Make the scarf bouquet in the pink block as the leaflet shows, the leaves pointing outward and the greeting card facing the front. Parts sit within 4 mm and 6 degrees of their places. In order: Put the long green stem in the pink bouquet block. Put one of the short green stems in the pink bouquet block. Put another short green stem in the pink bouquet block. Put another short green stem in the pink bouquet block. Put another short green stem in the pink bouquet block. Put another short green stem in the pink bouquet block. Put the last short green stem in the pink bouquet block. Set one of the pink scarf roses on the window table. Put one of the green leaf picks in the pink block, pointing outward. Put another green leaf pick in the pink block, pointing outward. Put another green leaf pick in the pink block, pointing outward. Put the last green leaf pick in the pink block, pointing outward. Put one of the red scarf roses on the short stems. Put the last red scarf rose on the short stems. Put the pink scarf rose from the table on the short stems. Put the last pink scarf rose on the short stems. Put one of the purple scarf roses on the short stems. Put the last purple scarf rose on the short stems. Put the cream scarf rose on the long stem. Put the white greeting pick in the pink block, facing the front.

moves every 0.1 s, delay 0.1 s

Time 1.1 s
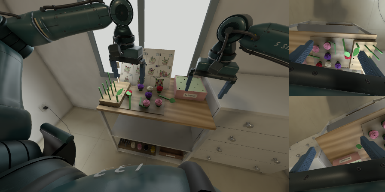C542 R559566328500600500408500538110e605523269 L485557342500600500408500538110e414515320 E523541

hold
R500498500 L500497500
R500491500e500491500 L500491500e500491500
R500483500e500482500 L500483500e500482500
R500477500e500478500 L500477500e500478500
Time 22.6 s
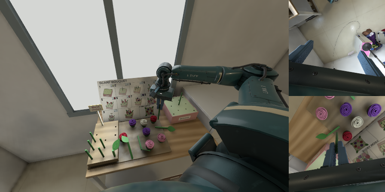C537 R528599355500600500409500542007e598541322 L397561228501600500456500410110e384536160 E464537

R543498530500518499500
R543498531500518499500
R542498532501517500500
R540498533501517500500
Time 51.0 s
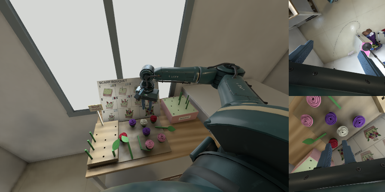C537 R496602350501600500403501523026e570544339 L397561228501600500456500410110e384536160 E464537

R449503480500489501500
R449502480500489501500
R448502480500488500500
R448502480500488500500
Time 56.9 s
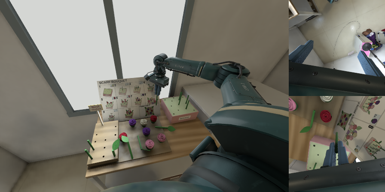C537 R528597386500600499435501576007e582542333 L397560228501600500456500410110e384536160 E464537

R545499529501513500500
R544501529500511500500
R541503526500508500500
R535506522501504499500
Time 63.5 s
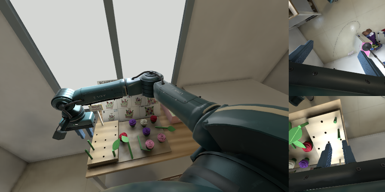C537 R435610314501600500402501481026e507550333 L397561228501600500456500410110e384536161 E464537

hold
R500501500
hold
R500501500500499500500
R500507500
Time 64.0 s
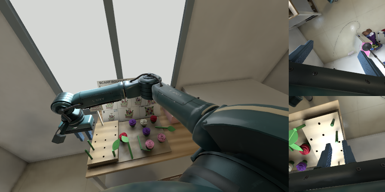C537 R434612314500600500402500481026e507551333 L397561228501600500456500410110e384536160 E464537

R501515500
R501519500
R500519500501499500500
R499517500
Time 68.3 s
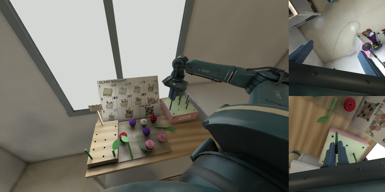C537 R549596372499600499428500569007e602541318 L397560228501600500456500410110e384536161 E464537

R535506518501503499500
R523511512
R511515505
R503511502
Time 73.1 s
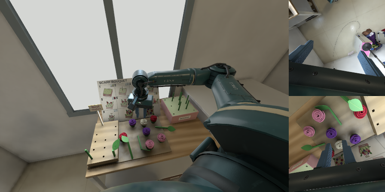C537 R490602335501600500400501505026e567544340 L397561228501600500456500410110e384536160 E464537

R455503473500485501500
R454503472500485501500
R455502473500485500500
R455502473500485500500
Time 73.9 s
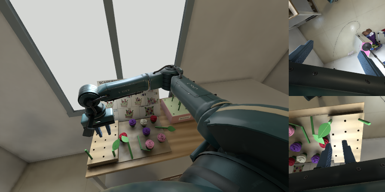C537 R449605311500600500408500461026e522546340 L397561228501600500456500410110e384536161 E464537

R460506476500493500500
R466509480500496500500
R478513487
R490515494
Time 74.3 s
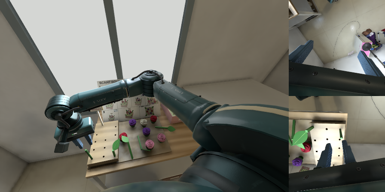C537 R437609304501600500410501456026e507549333 L397561228501600500456500410110e384536161 E464537

R497510498500500501500
R499503499
hold
R500500500
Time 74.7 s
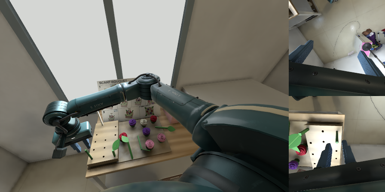C537 R436612303500600500410500456026e506550332 L397561228501600500456500410110e384536160 E464537

R500502501
R500508501
R500514501
R500519500
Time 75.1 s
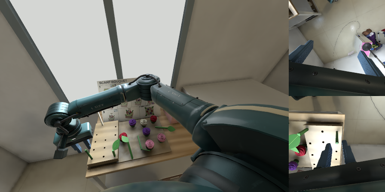C537 R436615303500600500410500456026e506552332 L397561228501600500456500410110e384536160 E464537

R500520500500499500500
R500517500
R500513500
R500507500
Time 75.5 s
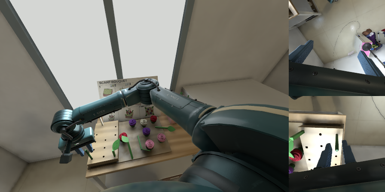C537 R436622303500600500411500455026e505556331 L397561228501600500456500410110e384536160 E464537

hold
hold
R500500500500500500474
hold
hold
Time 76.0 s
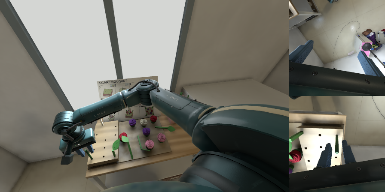C537 R436623303500600500411500455019e505556331 L397561228501600500456500410110e384536160 E464537

hold
hold
hold
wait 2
R500485500
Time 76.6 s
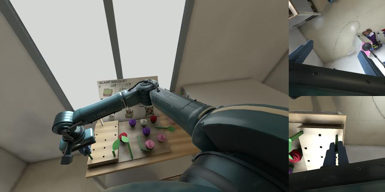C537 R436623303500600500411500455007e505556331 L397561228501600500456500410110e384536160 E464537

R501470501
R507461506500501500500
R515461511500502500500
R527469519500505500500
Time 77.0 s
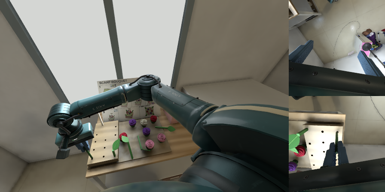C537 R438610305499600500410500456007e510548334 L397561228501600500456500410110e384536160 E464537

R537480527499509499500
R541488531499512499500
R542493531500514500500
R542495531500516500500
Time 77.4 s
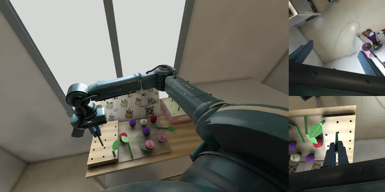C537 R455601317500600500405499470007e529545341 L397561228501600500456500410110e384536160 E464537

R542496532500516499500
R542498532500515499500
R542498532500515499500
R543498532500516500500
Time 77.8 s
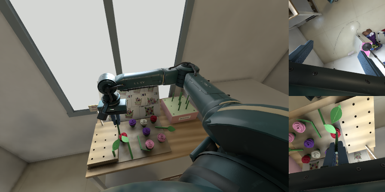C537 R473600331500600500400500494007e550544343 L397561228501600500456500410110e384536160 E464537

R543498531500516500500
R543498531500515499500
R542498532500515499500
R542498532500516500500
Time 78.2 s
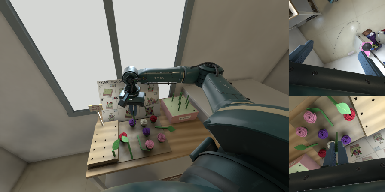C537 R492599345500600500402500518007e570544339 L397561228501600500456500410110e384536160 E464537

R542498531500516500500
R543498531500515499500
R543498532500515499500
R542498532501516500500e524495487
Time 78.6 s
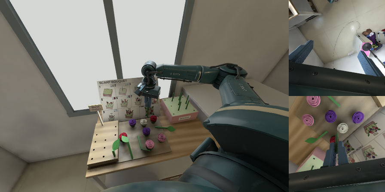C537 R511598359500600499409500541007e583543333 L397561228501600500456500410110e384536160 E464537

R542498532501516500500
R542497532500515500500
R542498532500515500500
R542500531500514499500
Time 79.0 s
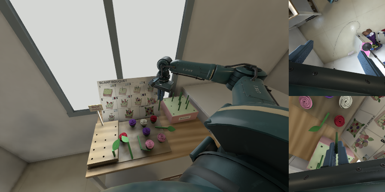C537 R530597373499600499421500561007e591542328 L397561228501600500456500410110e384536160 E464537

R542501530500511499500
R538503528501507500500
R532506524501504500500
R520511515
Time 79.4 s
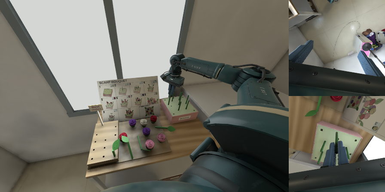C537 R548598386499600500431500572007e593542326 L397561228501600500456500410110e384536160 E464537

R509515507
R503511503
hold
hold
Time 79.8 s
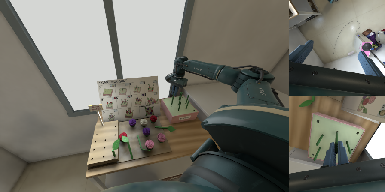C537 R552603389500600500431500573007e593543326 L397561228501600500456500410110e384536160 E464537

hold
hold
R500504501
R501507501
R501509501
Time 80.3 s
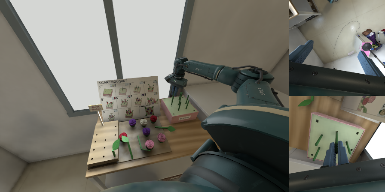C537 R552604389500600500431500573007e593544326 L397561228501600500456500410110e384536160 E464537

R501511500
R500515500
R500518500
R500520500
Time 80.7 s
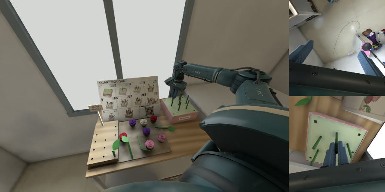C537 R552611390500600500431500573007e592545327 L397561228501600500456500410110e384536160 E464537

R500519500
R500514500
R500509500
R500505500
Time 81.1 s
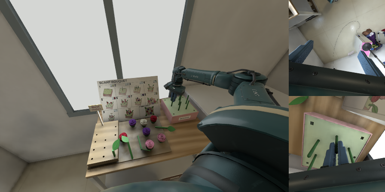C537 R552617389500600500431500573007e591546327 L397561228501600500456500410110e384536160 E464537

hold
hold
R500502500500500500513
hold
hold
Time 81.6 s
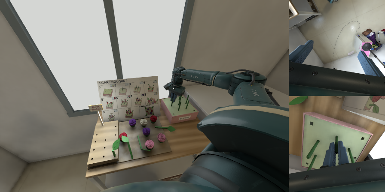C537 R552618389500600500431500573020e591547327 L397561228501600500456500410110e384536160 E464537

hold
hold
hold
hold
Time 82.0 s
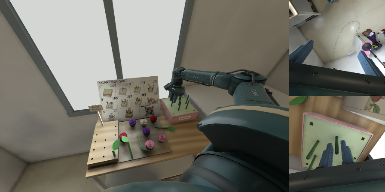C537 R552618389500600500431500573020e591547327 L397561228501600500456500410110e384536160 E464537

hold
hold
R500486500
R500472500
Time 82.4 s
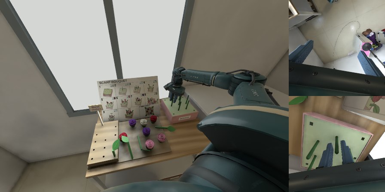C537 R552617389500600500431500573020e592546327 L397561228501600500456500410110e384536160 E464537

R500466500
R500469500
R500481500
R500494500e500495501
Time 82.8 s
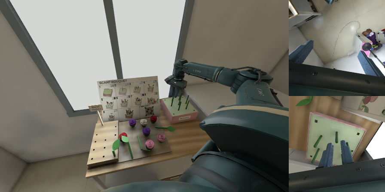C537 R552603390500600500431499573020e593544326 L397561228501600500456500410110e384536160 E464537

hold
hold
B500500499
B499504493
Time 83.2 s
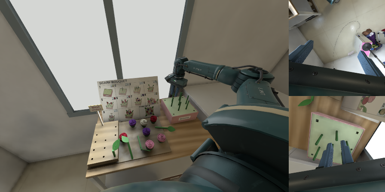C537 R552603390500600500431500573020e593543326 L397561228501600500456500410110e384537160 E464537

B498510481
B497517468
B496523456
B495528447
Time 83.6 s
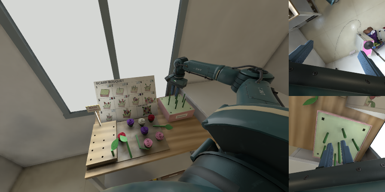C537 R552603390500600500431500573020e594543323 L397561228501600500456500410110e382537162 E464537

B495531441
B495533438
B495533438
B495531442
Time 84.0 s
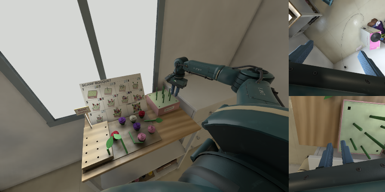C537 R552603390500600500431500573020e593543326 L397561228501600500456500410110e384536160 E464537

B495527449
B496522457
B497516468
B499510481
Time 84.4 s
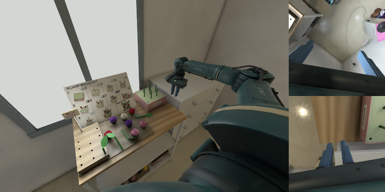C537 R552603390500600500431500573020e594543325 L397561228501600500456500410110e383537161 E464537

hold
hold
hold
hold
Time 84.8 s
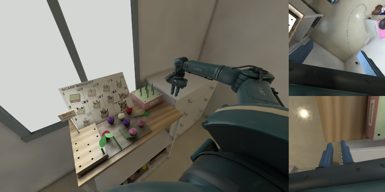C537 R552603389500600500431500573020e593543326 L397561228501600500456500410110e384537160 E464537

hold
hold
hold
R489498492500499500540
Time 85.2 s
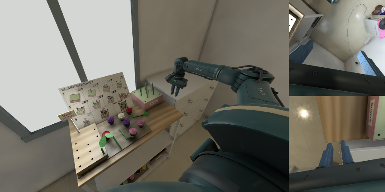C537 R552603390500600500431500573020e593543326 L397561228501600500456500410110e384537160 E464537

R476496483500497500540
R467499477500491500540
R461505473500486500540
R458509470500483500500
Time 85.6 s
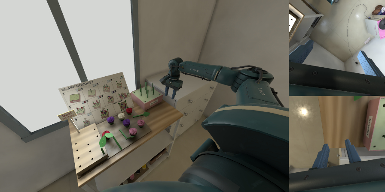C537 R536604378500600500421500561053e592543327 L397561228501600500456500410110e384537160 E464537

R458510470500482500500
R458510470500482500500
R458510470499482500500
R458511470499482500500e478504513
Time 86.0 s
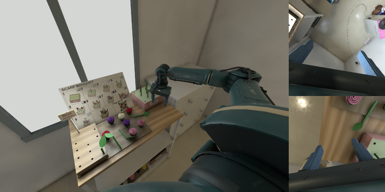C537 R519608366500600500408500540070e586546331 L397561228501600500456500410110e384537160 E464537

R458511471500482500500e476504513
R458512471500481501500e473506513
R459514470500481500500e470506513
R459516471500482500500
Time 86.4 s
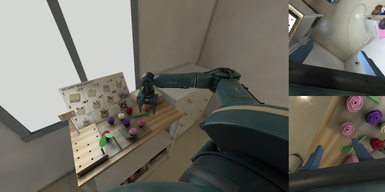C537 R501613353500600500401500512070e574548337 L397561228501600500456500410110e384536160 E464537

R461519473500483500500
R467523477500487501500
R474526481500492501500
R485525489500496500500
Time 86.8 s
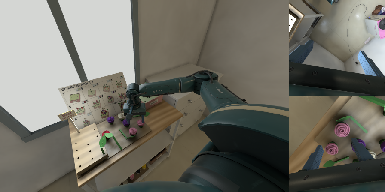C537 R486623343500600500400500492070e560553341 L397561228501600500456500410110e384536160 E464537

R494522496
R499513499
hold
hold
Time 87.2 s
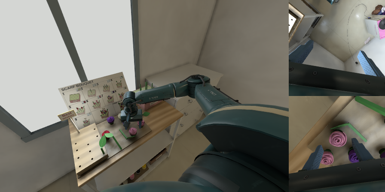C537 R485629342500600500400500491070e558556341 L397561228501600500456500410110e384536160 E464537

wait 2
R500500501
R499500501
hold
R500499500
hold
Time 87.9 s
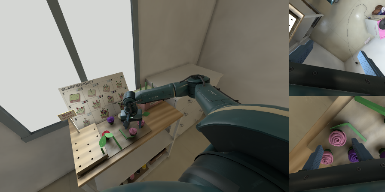C537 R484629342500600500400500491070e558556341 L397561228501600500456500410110e384536160 E464537

hold
R500511498
R499522497
R499523498
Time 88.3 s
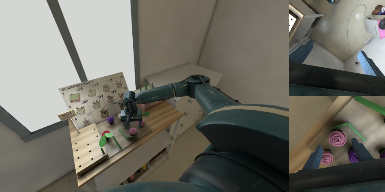C537 R484634341500600500400500491070e557558340 L397561228501600500456500410110e384536160 E464537

R500519500
R500511499
hold
R500500500
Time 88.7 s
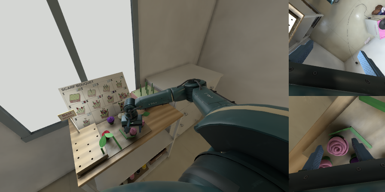C537 R484639341500600500400500491070e556560340 L397561228501600500456500410110e384536160 E464537

R500500500500500500460
R500500500500500500460
R500500500500500500460
R500500500500500500460
R501500500500500500460
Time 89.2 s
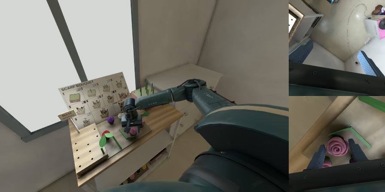C537 R484639341500600500400500491053e556560340 L397561228501600500456500410110e384536160 E464537

R500500500500500500490
R500500500500500500490
R500500500500500500490
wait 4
R501486501
R503472503
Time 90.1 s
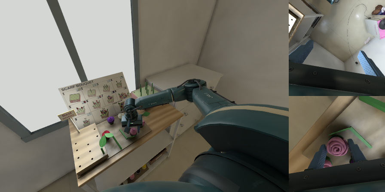C537 R484638341500600500400500491052e557559340 L397561228501600500456500410110e384536160 E464537

R511465509
R521466515
R531474523499500500500
R537485528
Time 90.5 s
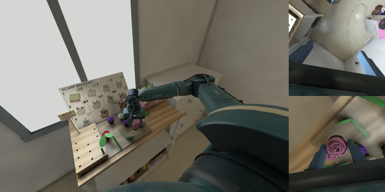C537 R491623346500600500400500490052e567552339 L397561228501600500456500410110e384536160 E464537

R541494530e532490490
R541500531e527492490
R541504531e523495490
R541507531e521496490
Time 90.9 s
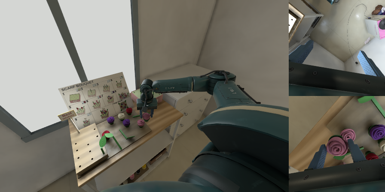C537 R509622360500600500400500491052e579549334 L397561228501600500456500410110e384536160 E464537

R540511530
R538515528
R531520524
R523524518
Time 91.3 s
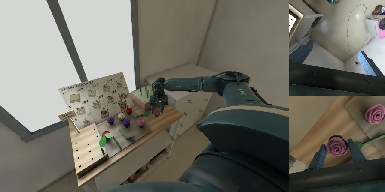C537 R526628372500600499400500491052e585550331 L397561228501600500456500410110e384537160 E464537

R512524509
R504521503
R501512500
R500503500
